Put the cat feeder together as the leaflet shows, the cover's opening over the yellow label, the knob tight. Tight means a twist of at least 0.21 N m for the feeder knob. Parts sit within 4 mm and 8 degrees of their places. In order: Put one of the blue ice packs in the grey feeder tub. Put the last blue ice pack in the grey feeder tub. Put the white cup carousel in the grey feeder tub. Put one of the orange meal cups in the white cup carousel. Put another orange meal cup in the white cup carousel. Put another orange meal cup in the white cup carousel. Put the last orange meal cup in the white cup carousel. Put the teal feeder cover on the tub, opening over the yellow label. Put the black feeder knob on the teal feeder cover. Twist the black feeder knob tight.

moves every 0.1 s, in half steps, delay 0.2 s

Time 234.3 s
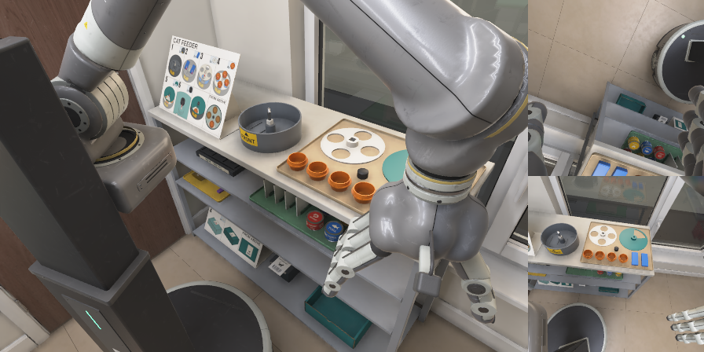C539 R534603310500600500408500539153t500408676i530590678m500590678r470590678e474497379

hold
B502500495
B507500481
R498500499 B514500464
B520499449
B523499439
R499500497 B524499437
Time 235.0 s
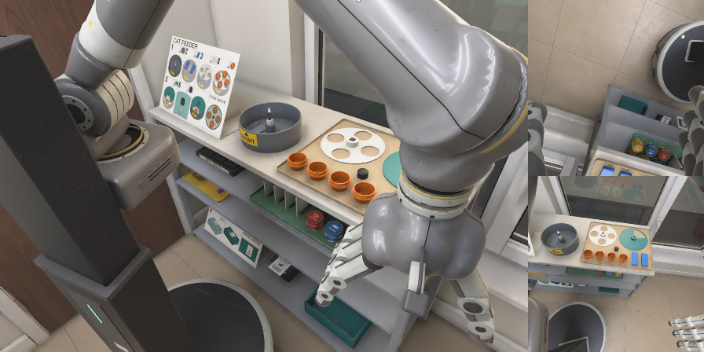C539 R530603304500600500411500546153t500408676i530590678m500590678r470590678e475497378

B523499439
B520499446
B515499460
R499500502 B509500478
R501500502
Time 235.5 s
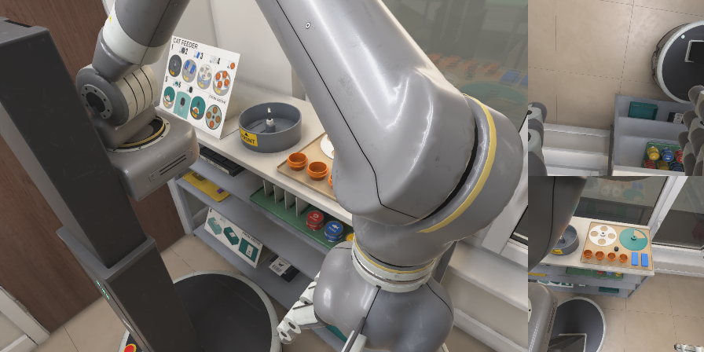C539 R516603287500600500423500564153t500408676i530590678m500590678r470590678e479497372

hold
hold
hold
R513504522500490500500t500503500i500497500m500497500r500497500
R530510546500478500500t500511500i500489500m500489500r500489500
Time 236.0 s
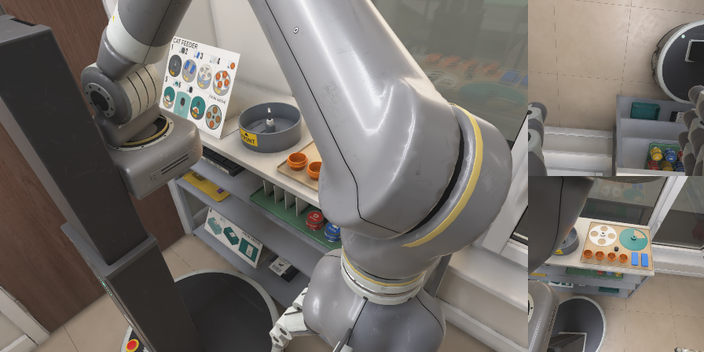C539 R514603286500600500425500566153t500408676i530590678m500590678r470590678e479497371

R546516566500468500500t500511500i500488500m500489500r500489500
R555518581500462500500t500510499i500489499m500489499r500489499
R558520586500460500500t500508499i500490499m500490499r500490499
R557522588500458500500t500507500i500489500m500489500r500489500
R558522586498458501500t500506500i500489500m500489500r500489500e503492531
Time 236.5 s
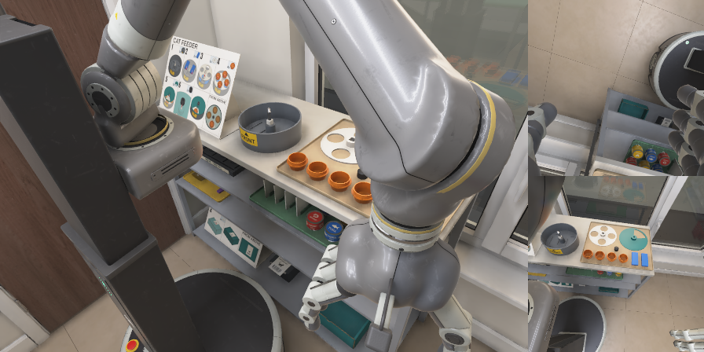C539 R524606300500600500412500547136t500419676i530577678m500578678r470578678e480495378

R560520586500458500500t500507500i500495500m500495500r500495500e503496530
R557520588500458500500t500508500i500496500m500496500r500496500e510500529
R559522590500458500500t500502500i500499500m500499500r500499500
R559522588500458500500t500504501i500494500m500494500r500494500
R558522586500458500500t500501499i500499500m500499500r500499500
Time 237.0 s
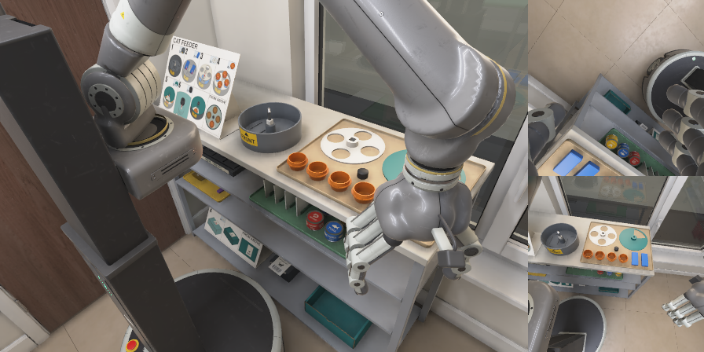C539 R541613326500600499400500504112t500430676i530565678m500565678r470565678e482493387

R560522586500458500500t500505500i500498500m500498500r500498500
R559522588500458500500t500516500i500494501m500494501r500494501
R557522588500458500500t500502500i500502500m500501500r500501500
R557524588500458500500e521518517
R558524586500458500500t500495499
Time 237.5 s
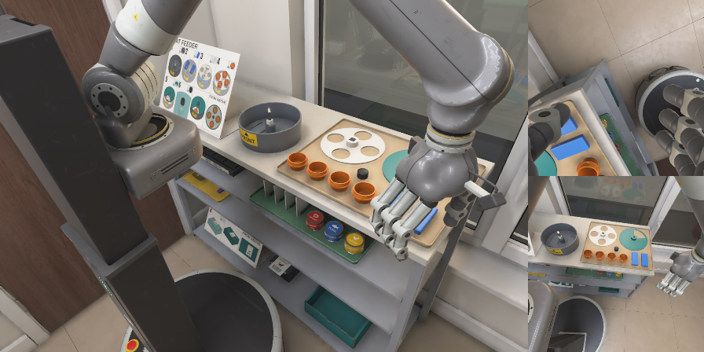C539 R558619351499600499407499464099t500438677i530560678m500560678r470560678e487496395

R560522586502458500500i500502500
R559524588502458500500
R558526586500460500500
R556526583500460498500
R552524578500462498500
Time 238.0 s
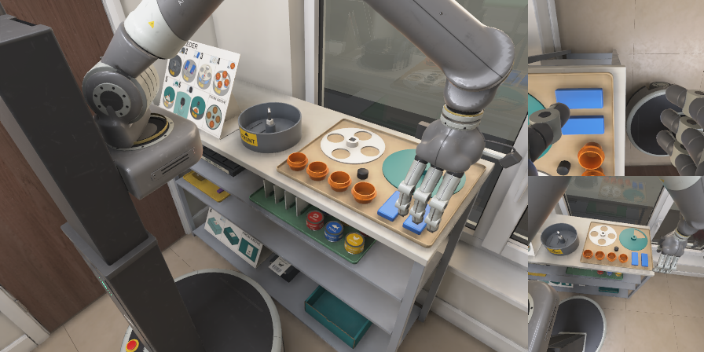C539 R574626375499600499429498430105t500435676i530564678m500563678r470563678e494503401

R540522559500472500500
R527518541500480500500
R514510520500490498500
hold
hold
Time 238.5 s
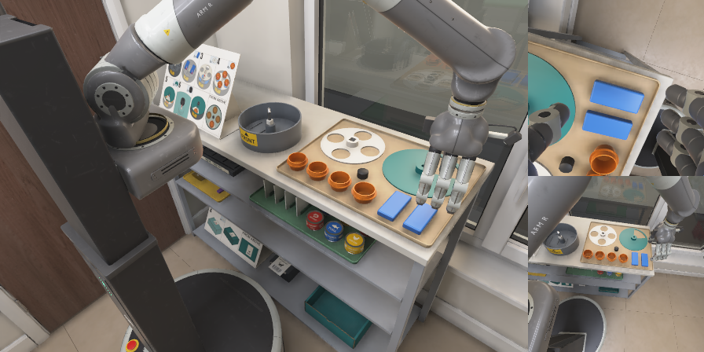C539 R585631391498600498450497413106t500434676i530564678m500563678r470563678e501513407

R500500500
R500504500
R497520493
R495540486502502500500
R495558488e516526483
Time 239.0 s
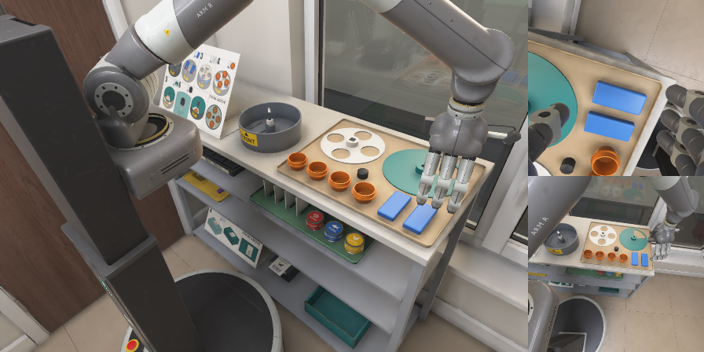C539 R585632391500600498451498413106t500434676i530564678m500563678r470563678e502513408

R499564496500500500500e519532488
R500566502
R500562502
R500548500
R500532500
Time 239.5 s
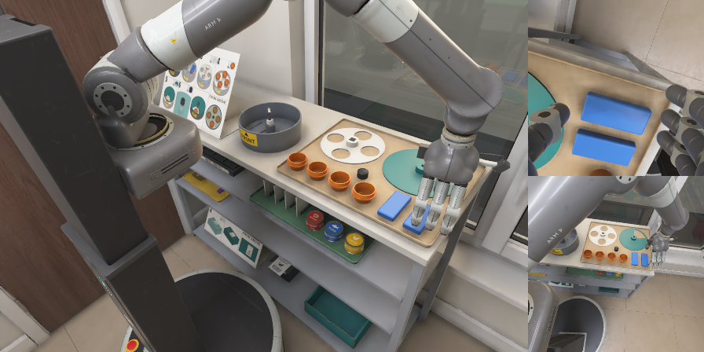C539 R585647390499600499451498413106t500434676i530564678m500563678r470563678e506521405

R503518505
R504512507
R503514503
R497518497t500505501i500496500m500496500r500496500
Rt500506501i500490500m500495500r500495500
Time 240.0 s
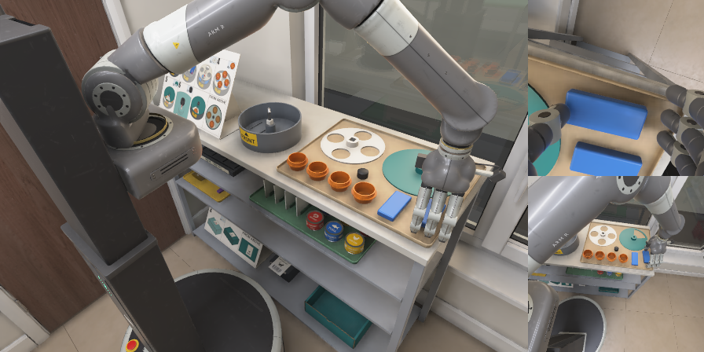C539 R586654391500600500451500413105t500435675i530564678m500563678r470563678e508525405

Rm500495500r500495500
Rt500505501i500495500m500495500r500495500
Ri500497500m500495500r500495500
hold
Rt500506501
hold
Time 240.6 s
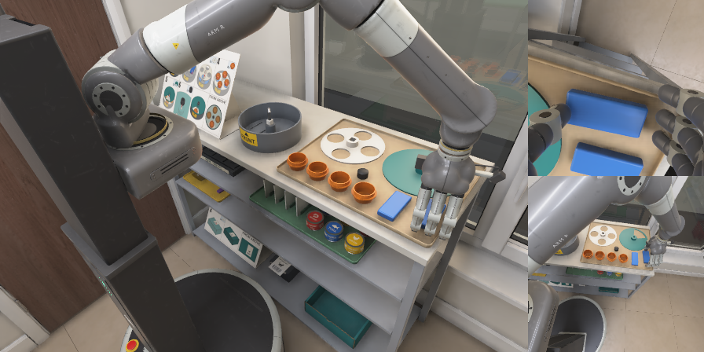C539 R586654390501600502451502413096t500436675i530555678m500556678r470556678e508525404

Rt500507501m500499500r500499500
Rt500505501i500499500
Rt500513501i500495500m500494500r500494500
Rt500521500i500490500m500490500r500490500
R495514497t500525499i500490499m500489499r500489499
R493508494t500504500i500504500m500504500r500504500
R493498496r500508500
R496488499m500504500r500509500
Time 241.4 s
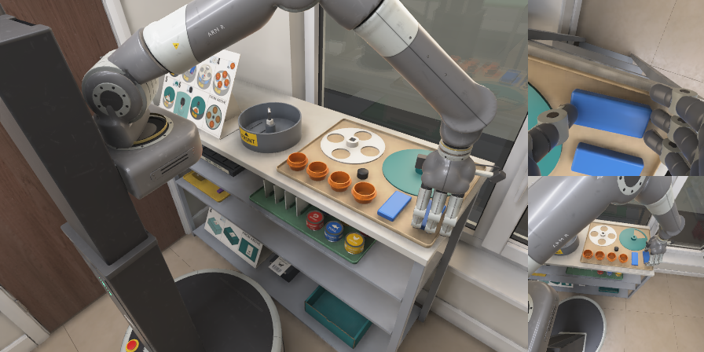C539 R586654390501600501451502413081t500447675i530545678m500551678r470546678e508525404

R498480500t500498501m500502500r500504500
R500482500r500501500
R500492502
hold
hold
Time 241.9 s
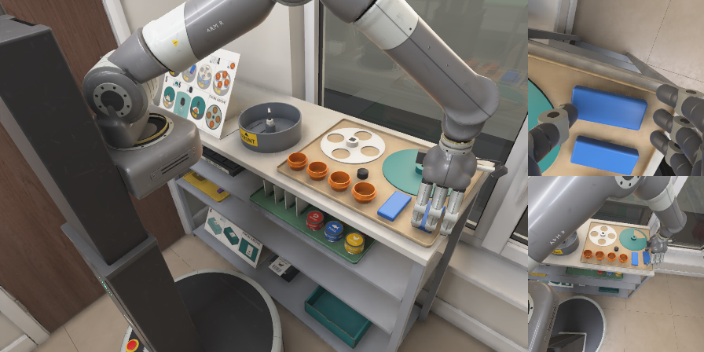C539 R585651390499600499451499413087t500444676i530553678m500554678r470554678e507523405

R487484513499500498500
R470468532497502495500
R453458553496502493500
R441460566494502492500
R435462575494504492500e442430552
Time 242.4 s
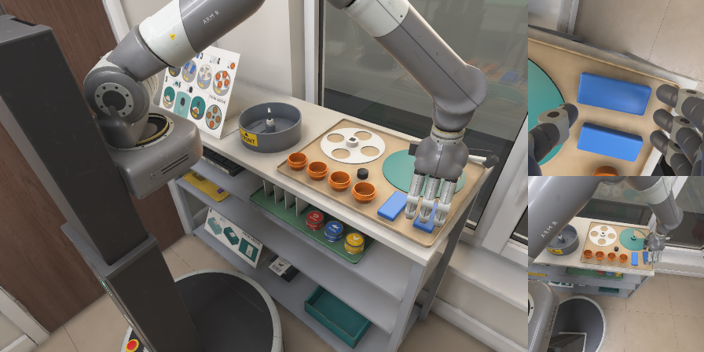C539 R581646395502600498450499413087t500444676i530553678m500554678r470554678e504518408

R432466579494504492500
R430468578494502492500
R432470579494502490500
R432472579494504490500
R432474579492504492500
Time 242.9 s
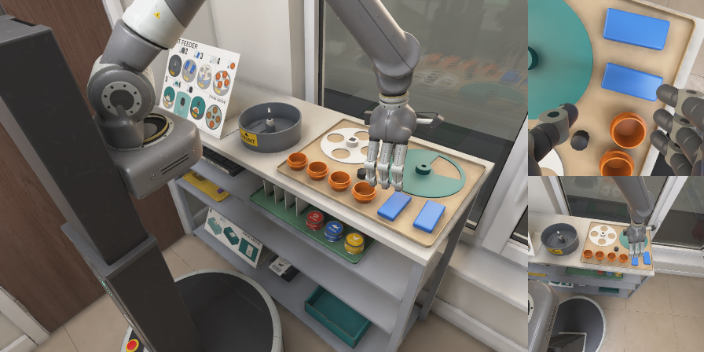C539 R565637413510599492448499415087t500444676i530553678m500554678r470554678e488499423

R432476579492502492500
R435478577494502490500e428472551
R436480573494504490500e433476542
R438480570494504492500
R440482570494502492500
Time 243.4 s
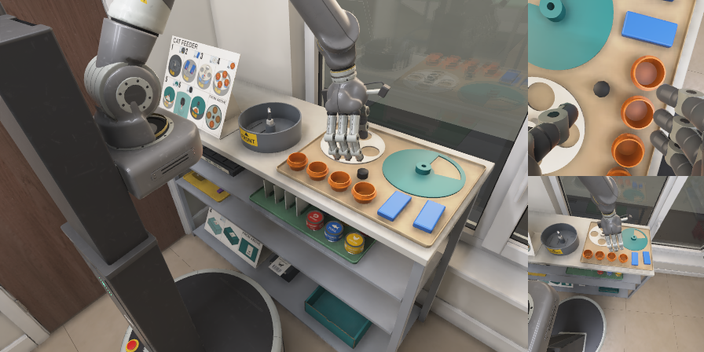C539 R544629437521597486445500417087t500444676i530553678m500554678r470554678e468488439

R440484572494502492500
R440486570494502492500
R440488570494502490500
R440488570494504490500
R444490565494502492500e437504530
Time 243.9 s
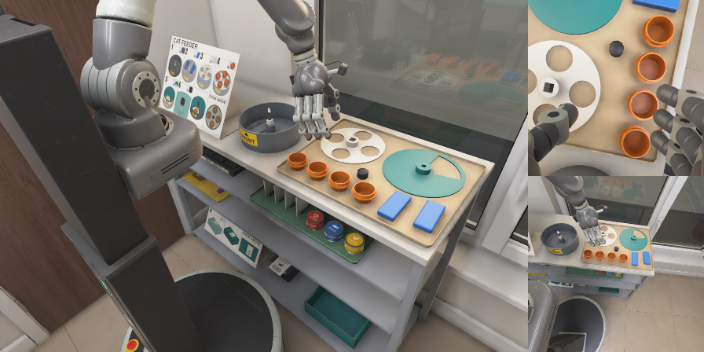C539 R529625454527594481443500418087t500444676i530553678m500554678r470554678e448485451

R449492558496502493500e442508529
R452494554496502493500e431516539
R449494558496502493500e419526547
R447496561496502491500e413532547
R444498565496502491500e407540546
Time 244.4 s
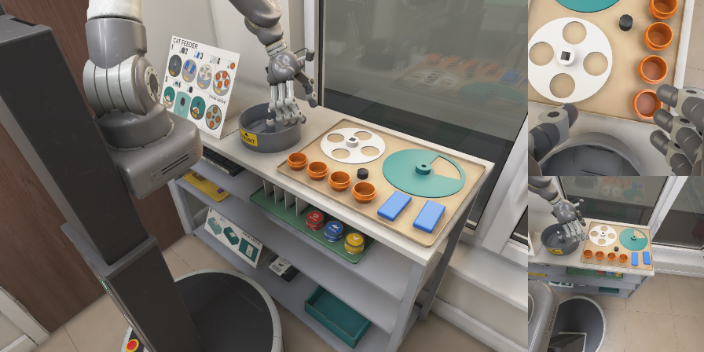C539 R513622473535590476441501419087t500444676i530553678m500554678r470554678e429487461

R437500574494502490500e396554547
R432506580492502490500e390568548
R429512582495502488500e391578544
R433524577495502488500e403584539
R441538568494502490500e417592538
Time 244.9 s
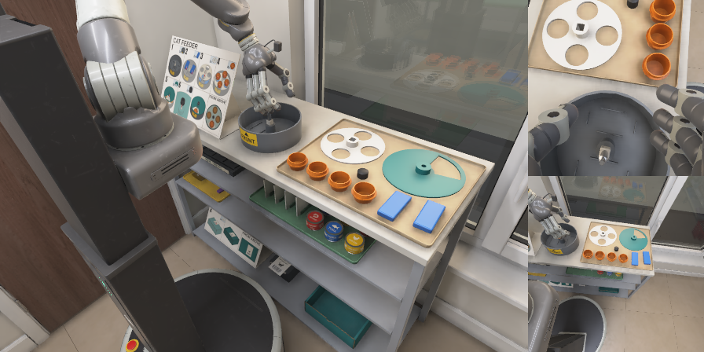C539 R495622493543585470439503421087t500444676i530553678m500554678r470554678e401500474

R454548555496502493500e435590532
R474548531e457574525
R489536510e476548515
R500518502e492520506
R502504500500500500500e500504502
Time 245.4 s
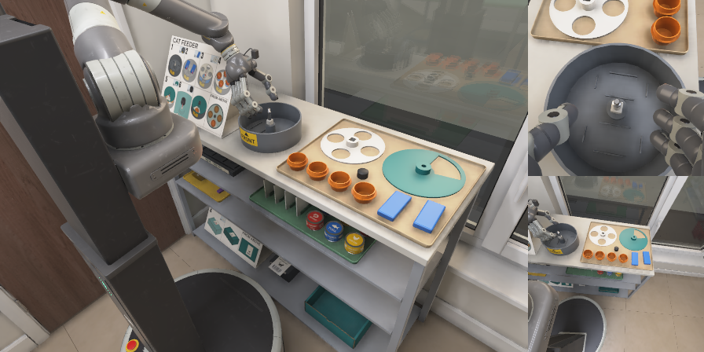C539 R483633507548581466438504422087t500444676i530553678m500554678r470554678e380523483

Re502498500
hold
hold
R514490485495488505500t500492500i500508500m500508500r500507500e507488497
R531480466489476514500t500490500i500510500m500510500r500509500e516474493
